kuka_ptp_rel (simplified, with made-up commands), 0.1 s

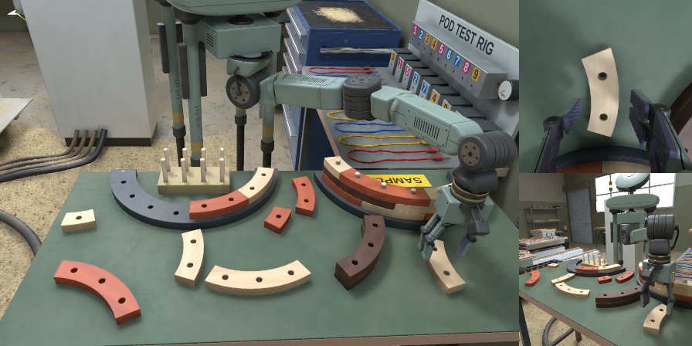R joints -33 101 93 42 81 97 19, 898 147 35, 0 0 -100, -46 -89 0, 67. Torso joints 588. Base. Camera 1244 -490 636, -72 38 -58, 44 90 4

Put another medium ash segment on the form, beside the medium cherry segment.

PTP_REL {A1 -0.27, A2 -0.72, A3 0.27, A4 0.53, A5 0.24, A6 -0.79, A7 -0.71}
